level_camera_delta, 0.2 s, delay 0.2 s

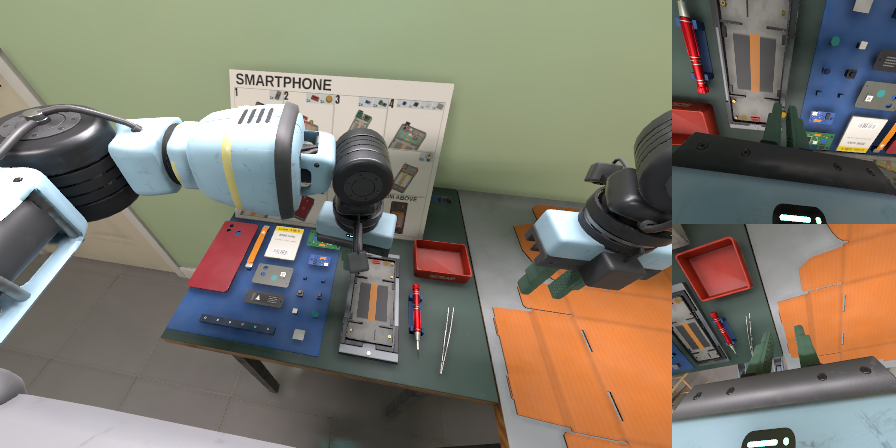R 284 326 173, 0 100 1, 99 0 -17, 30. L 30 398 257, 0 100 0, -96 0 28, 8. Base. Head 9 49. Camera 445, 0 75 66, 100 0 0

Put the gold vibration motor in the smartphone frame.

R500501500 L562504515500488499497 B500500500
